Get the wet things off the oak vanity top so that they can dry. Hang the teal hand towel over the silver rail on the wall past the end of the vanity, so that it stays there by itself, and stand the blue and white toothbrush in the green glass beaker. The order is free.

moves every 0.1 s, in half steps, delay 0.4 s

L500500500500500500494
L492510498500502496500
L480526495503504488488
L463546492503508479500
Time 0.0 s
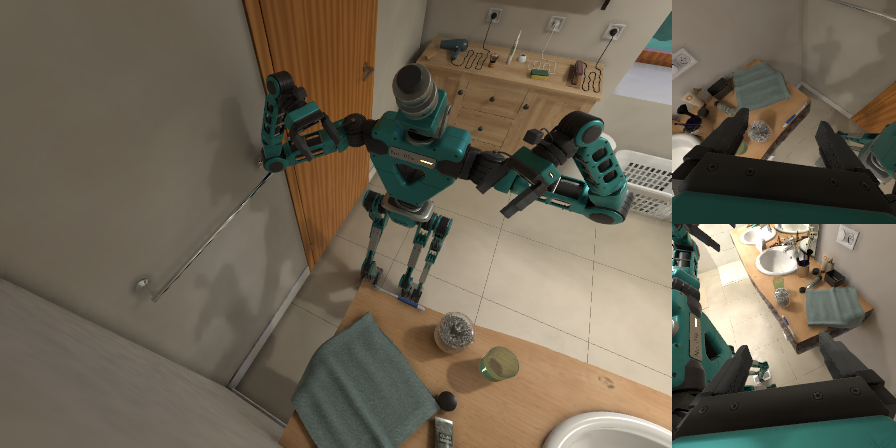C554 R485641418554558439427496432094e436680458 L583640365432567469484527595094e668659376

L451562489503510472492
L446570489503512467500
L446574489503512467494
L446576489503512467500
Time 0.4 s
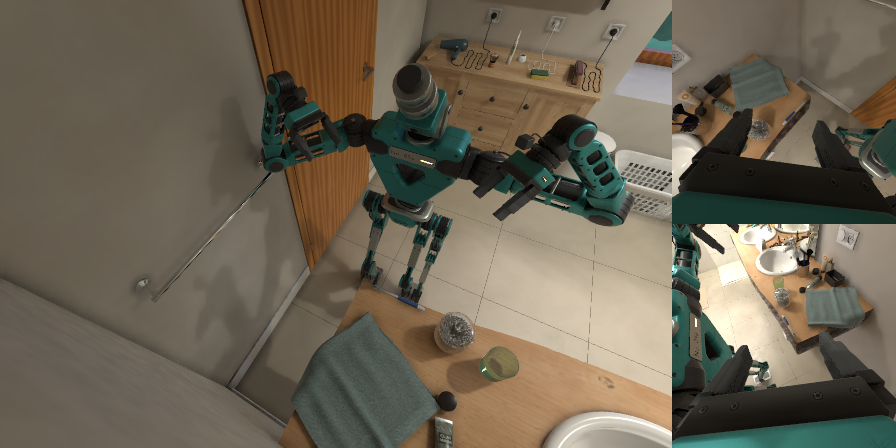C554 R485641418554558439427496432094e436680458 L580644365436572472488527596082e666659374

L448576490502512466494
L447576491502512466500e421492457
L447576491502512466494
L450578491499512467500
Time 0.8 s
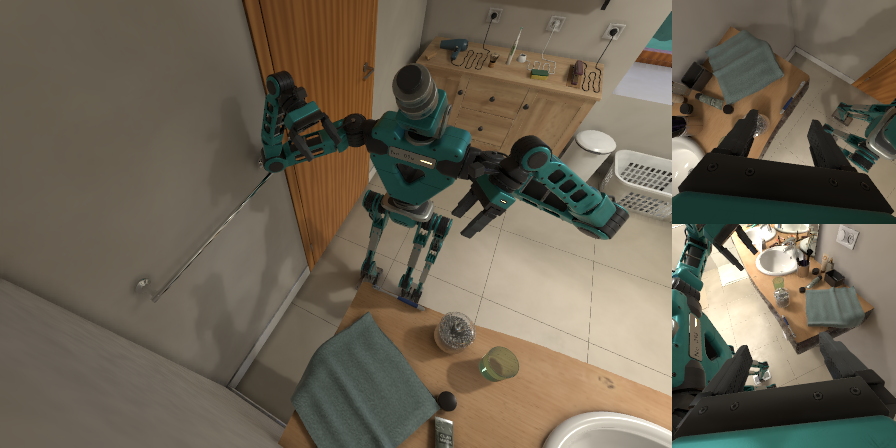C554 R485641418554558439427496432094e436680458 L568660362454586479504525597070e654656362

L450582491499512467494e418496474
L450584493497512466500e417482483
L453584493496512467494e416482489
L457586493496510467500e409494492
